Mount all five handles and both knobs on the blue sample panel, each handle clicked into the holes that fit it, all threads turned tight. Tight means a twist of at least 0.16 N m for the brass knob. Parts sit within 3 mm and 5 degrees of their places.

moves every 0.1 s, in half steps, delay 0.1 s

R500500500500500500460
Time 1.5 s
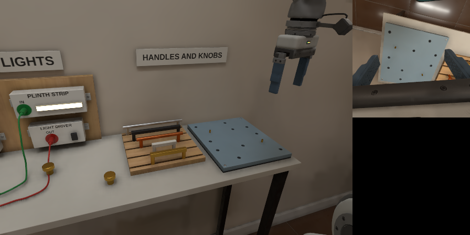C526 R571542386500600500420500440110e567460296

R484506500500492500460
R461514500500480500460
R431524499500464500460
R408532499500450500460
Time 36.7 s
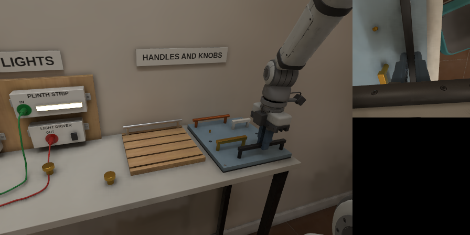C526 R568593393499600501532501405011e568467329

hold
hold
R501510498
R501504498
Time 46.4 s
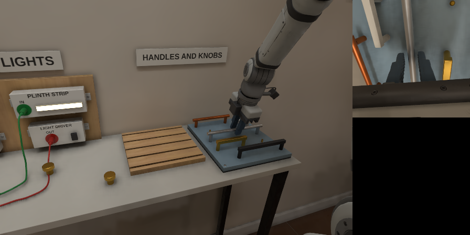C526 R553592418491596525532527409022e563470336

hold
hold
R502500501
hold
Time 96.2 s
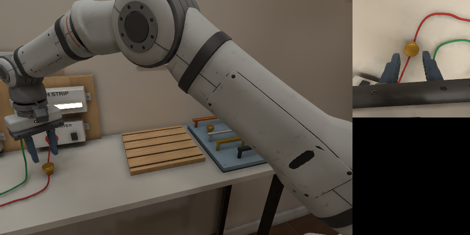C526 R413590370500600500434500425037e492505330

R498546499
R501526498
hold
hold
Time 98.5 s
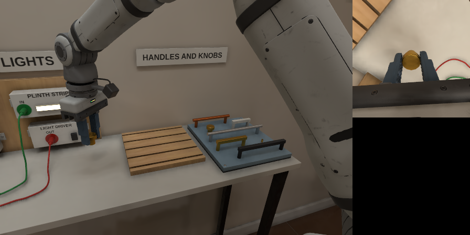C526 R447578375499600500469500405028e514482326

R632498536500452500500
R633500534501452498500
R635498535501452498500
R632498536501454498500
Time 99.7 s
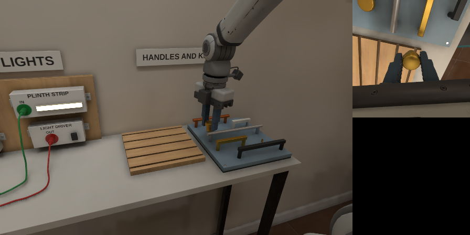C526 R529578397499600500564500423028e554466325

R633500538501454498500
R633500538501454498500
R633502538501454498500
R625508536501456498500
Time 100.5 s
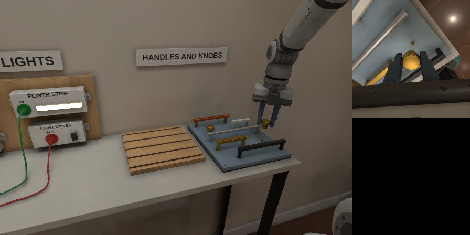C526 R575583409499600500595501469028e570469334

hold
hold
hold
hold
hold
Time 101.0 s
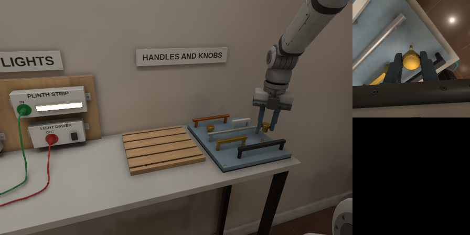C526 R576585410500600500595500469028e570470336

hold
R499500502
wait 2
R500498500500498500500
R500500500
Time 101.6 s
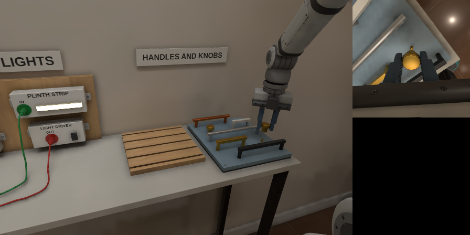C526 R575585410500600500595500469028e570471336

R499510497
R500522496
R499528497
R500528500
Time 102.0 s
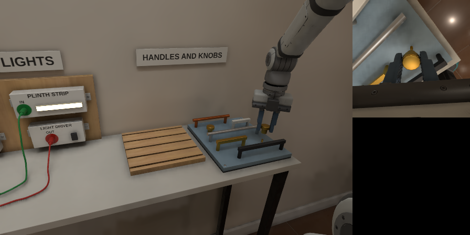C526 R575587410500600500595500470028e570471337

R500524500
R500518500
R501514498
R500514500
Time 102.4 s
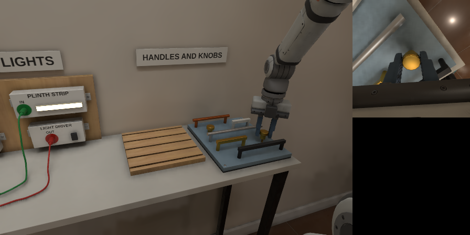C526 R575593410500600500595500470028e571473340

R500510500
R500506500
hold
R500500500
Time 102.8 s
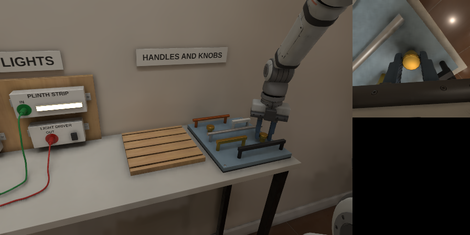C526 R575595410500600500595500470028e571473341

hold
hold
R500500500500550500500
R500500500500600500500
R500500500500624500500
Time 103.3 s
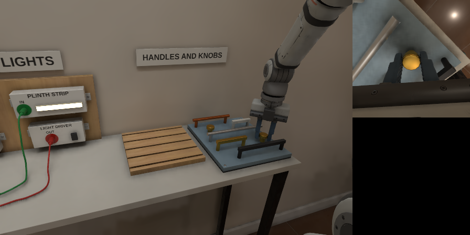C526 R575595410500600500586500449028e571473341

R500500500500626500500
R500500500500626500500
R500500500500626500500
R500500500500626500500
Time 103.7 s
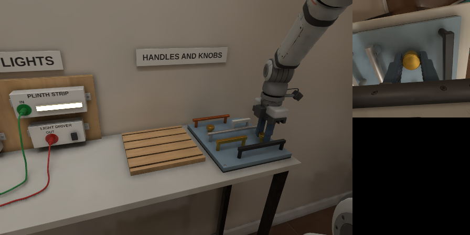C526 R575595410500600500515500401028e571473341

R500500500500626500500
R500500500500626500500
R500500500500624500500
R500500500500626500500
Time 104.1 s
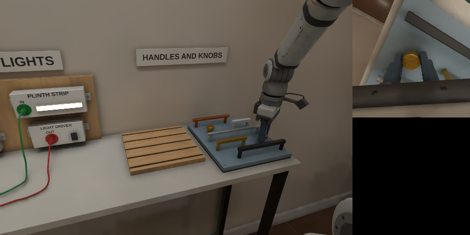C526 R575595410500600500432500427028e571474342

R500500500500626500500
R500500500500626500500
R500500500500626500500
R500500500500626500500
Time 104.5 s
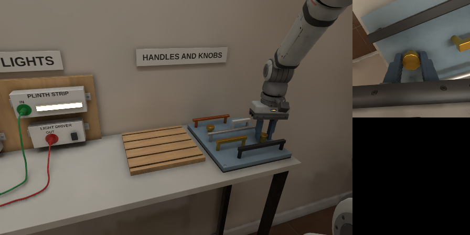C526 R575595410500600500400500507028e571474342

R500500500500626500500
R498500499500626500500
R498500499500626500500
R498500499500626500500
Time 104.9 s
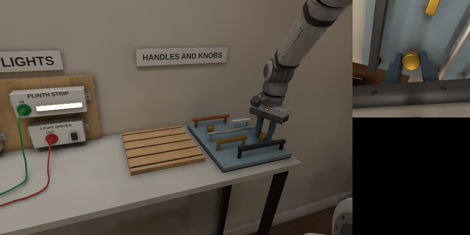C526 R576595410500600500443500582028e571474342

R498500499500626500500
R500500500500626500500
R500500500500626500500
R500500500500626500500
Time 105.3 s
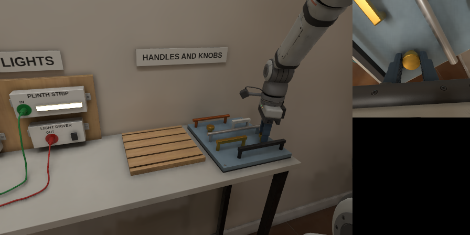C526 R576595410500600500528500596028e571474342

R500500500500626500500
R500500500500626500500
R500500500500618500500
R500500500500576500500
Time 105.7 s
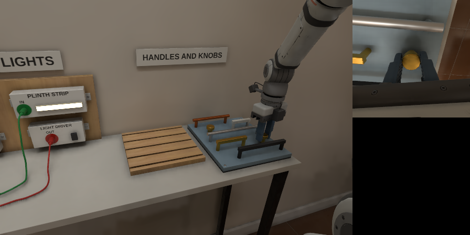C526 R576595410500600500592500538028e571474342

R500500500500530500500
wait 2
R500500500500500500510
R500500500500500500509
hold
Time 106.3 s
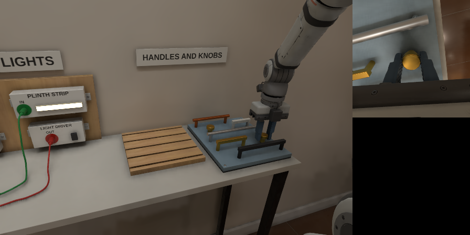C526 R575595410500600500599500516028e571474342

hold
R500500500500492500500
R500500500500450500500
R500500500500404500500
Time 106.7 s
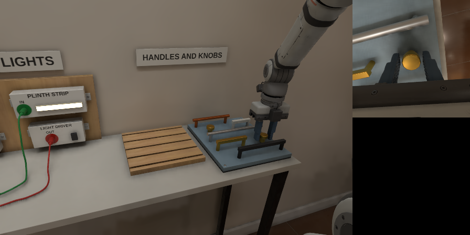C526 R575595410500600500598500518037e571474342

R500498500500380500500
R500498500500376500500
R500500500500374500500
R500500500500374500500
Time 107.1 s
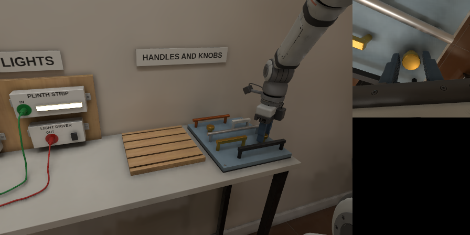C526 R575595410500600500559500581037e571474342

R500500500500374500500
R500500500500374500500
R500500500500372500500
R500500500500372500500
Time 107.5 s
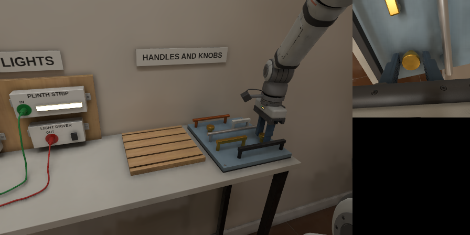C526 R575595410500600500474500596037e571474342

R501498498500374500500
R501500498500374500500
R500500500500374500500
R500500500500374500500
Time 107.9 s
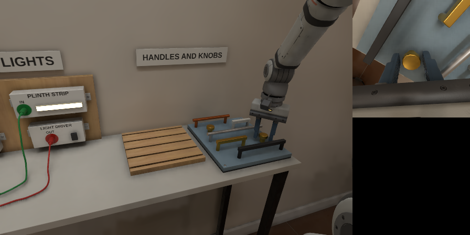C526 R576595410500600500408500539037e571473341

R500498500500374500500
R500500500500374500500
R500500500500374500500
R500500500500374500500
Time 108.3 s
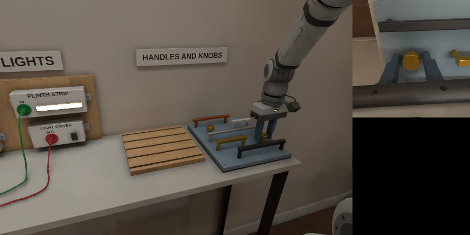C526 R575595410500600500412500453037e571474342

R500498500501372498500
R500500500501372498500
R498500499500374500500
R500500500500382500484
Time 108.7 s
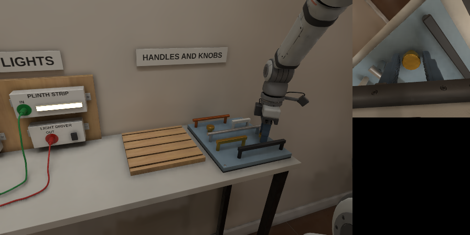C526 R575595410500600500483500401037e571474342

R500500500500424500500
R500500500500470500500
hold
R500500500500508500500
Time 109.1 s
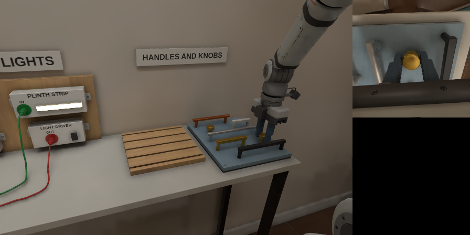C526 R575595410500600500538500408029e571474342

R500500500500550500500
R500500500500596500492
R500500500500622500500
R500500500500626500500
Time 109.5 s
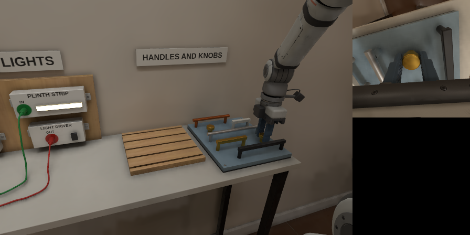C526 R575595410500600500506500400028e571474342

R500500500500626500500
R500500500500626500500
R501500498500626500500
R501500498500626500500
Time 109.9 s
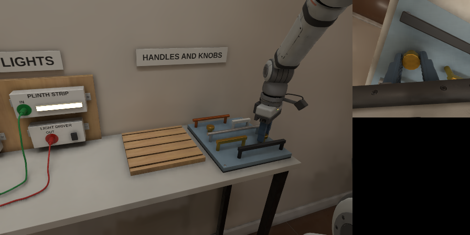C526 R575595410500600500426500433028e571474342

R501500498500626500500
R501500498500628500500
R499500497500628500500
R498500499500626500500
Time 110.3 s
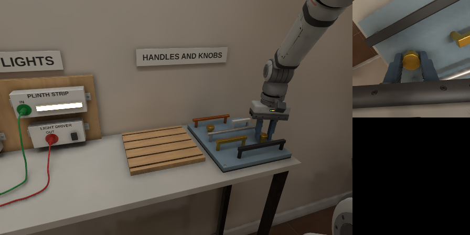C526 R576595410500600500401500517028e571474342

R498500499500626500500
R498500499500626500500
R498500499500626500500
R498500499500626500500
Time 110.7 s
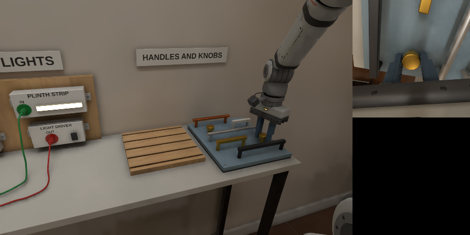C526 R576595410500600500452500588028e571474342

R498500499500628500500
R498500499500628500500
R498500499500626500500
R498500499500626500500
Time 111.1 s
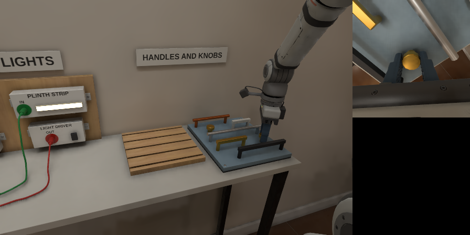C526 R576595410500600500539500592028e571474342

R498500499500626500500
R500500500500618500500
R500500500500576500500
R500500500500532500500
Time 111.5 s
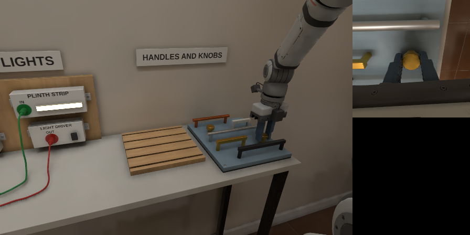C526 R576595410500600500596500529028e571474342

hold
hold
R500500500500500500510
R500500500500500500509
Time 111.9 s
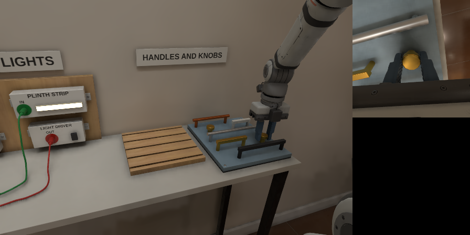C526 R576595410500600500599500516028e571474342

hold
hold
R500498500500490500500
R500498500500450500500
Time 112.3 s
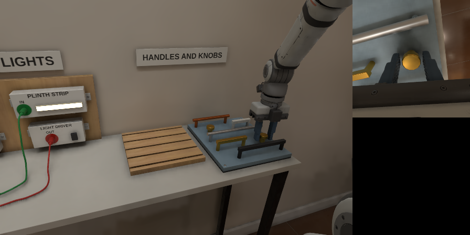C526 R575595410500600500599500516037e571474342

R500500500500404500500
R500500500500380500500
R500500500500374500500
R500500500500374500500
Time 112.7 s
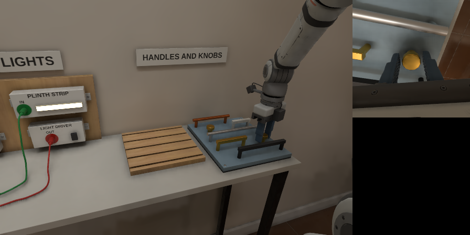C526 R575595410500600500575500566037e571474342

R500500500500374500500
R500500500499374502500
R500500500499374502500
R500500500500374500500
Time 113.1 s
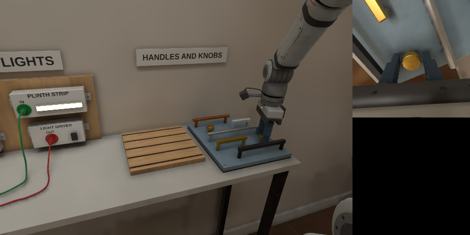C526 R575595410500600500496500600037e571474342

R500500500500372500500
R500498500500372500500
R500498500500374500500
R500500500500374500500
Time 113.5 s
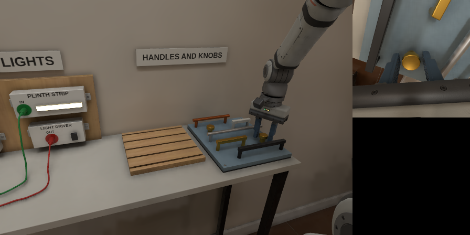C526 R575595410500600500419500558037e571474342

R500500500500374500500
R500500500500374500500
R500500500500374500500
R501500498500374500500
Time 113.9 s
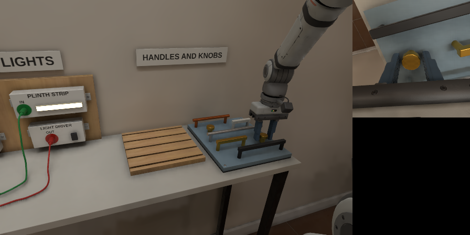C526 R575595410500600500404500473037e571474342

R500500500500374500500
R500498500500374500500
R500498500500372500500
R500500500500372500500
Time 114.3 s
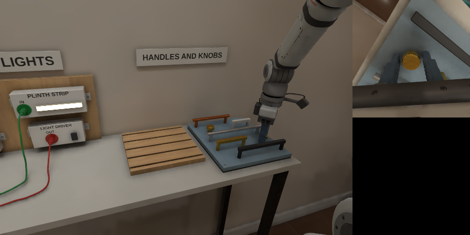C526 R575595410500600500461500408037e571474342

R500500500500382500484
R500500500500424500500
R500500500500470500500
hold
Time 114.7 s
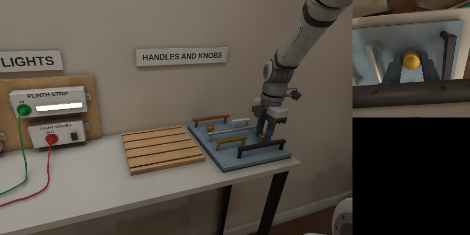C526 R575595410500600500536500407029e571474342

R500500500500508500500
R500500500500550500492
R500500500500596500500
R500500500500622500500
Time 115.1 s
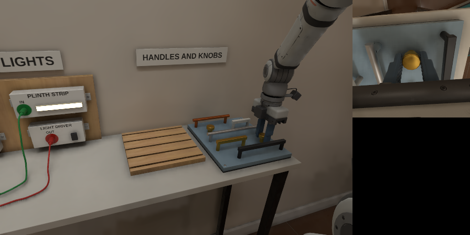C526 R575595410500600500526500403028e571474342

R500500500500626500500
R500500500500626500500
R500500500500626500500
R501500498500626500500
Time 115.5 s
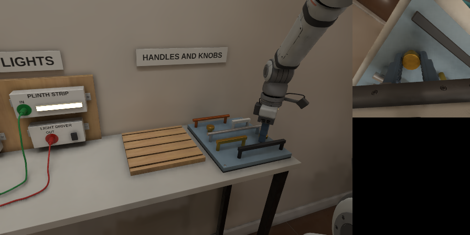C526 R575595410500600500442500418028e571474342

R501500498500626500500
R501500498500626500500
R501500498500628500500
R499500497498628499500
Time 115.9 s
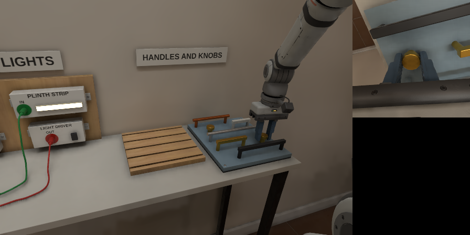C526 R575595410500600500400500494028e571474342

R498500499498626499500
R498500499500626500500
R498500499500626500500
R498500499500626500500
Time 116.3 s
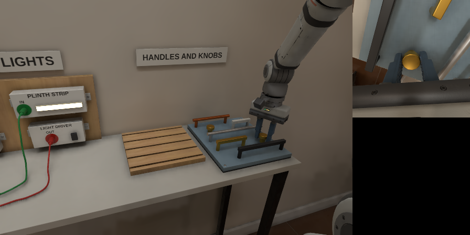C526 R576595410500600500433500575028e571474342

R498500499500626500500
R498500499500626500500
R498500499500628500500
R498500499500628500500
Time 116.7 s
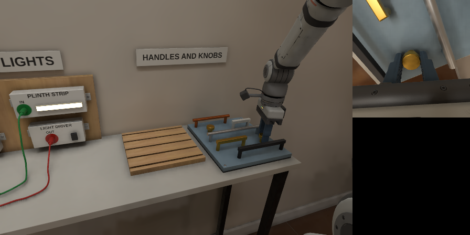C526 R576595410500600500516500599028e571474342

R498500499500626500500
R498500499500626500500
R500500500500618500500
R500500500500576500500
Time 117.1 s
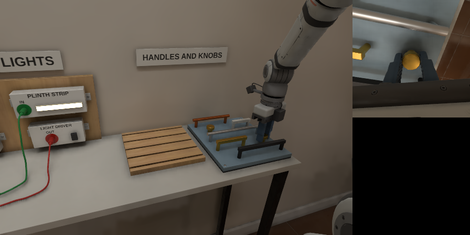C526 R576595410500600500588500548028e571474342

R500500500500532500500
hold
hold
R500500500500498500510
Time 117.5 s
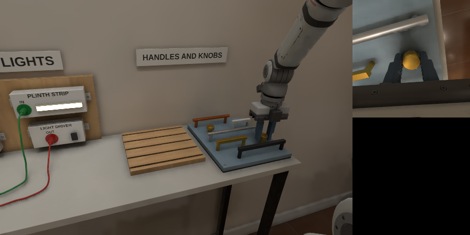C526 R576595410500600500599500516028e571474342

R500500500500500500509
hold
hold
R500500500500490500500
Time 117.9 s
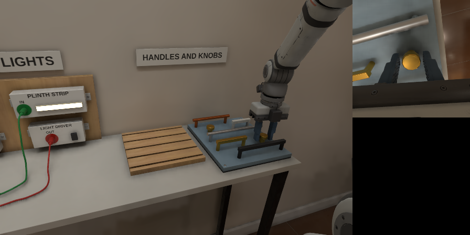C526 R575595410500600500599500516037e571474342

R500500500500450500500
R500500500500404500500
R500498500500380500500
R500498500500374500500
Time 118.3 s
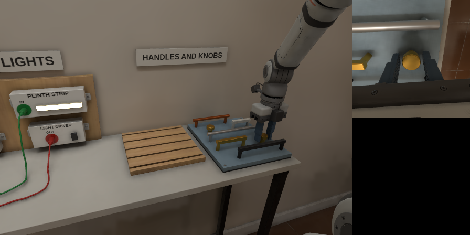C526 R575596410500600500588500547037e571474342

R500500500499374502500
R500500500499374502500
R500500500500374500500
R500500500500372500500
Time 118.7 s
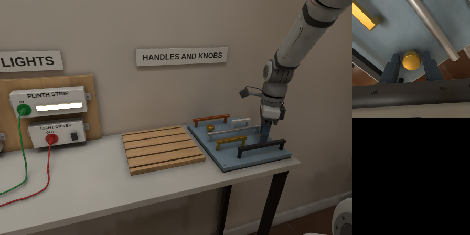C526 R575596410500600500518500598037e571474342

R500500500500372500500
R500500500500374500500
R500498500500374500500
R500498500500374500500
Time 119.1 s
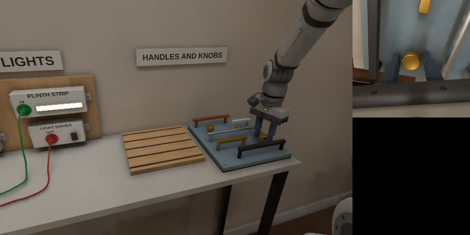C526 R575596410500600500434500575037e571474342

R500500500500374500500
R501500498500374500500
R500500500500374500500
R500500500500374500500
